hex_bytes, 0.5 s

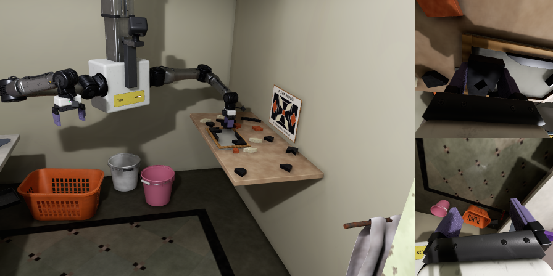R -544 505 1322, 0 100 0, -69 0 -73, 94. L 185 756 2067, 0 100 0, 25 -1 -97, 58. Base. Camera 1636, 2 39 92, 100 -6 0

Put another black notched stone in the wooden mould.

8008008008008008000008068188318057F57F279D800800800
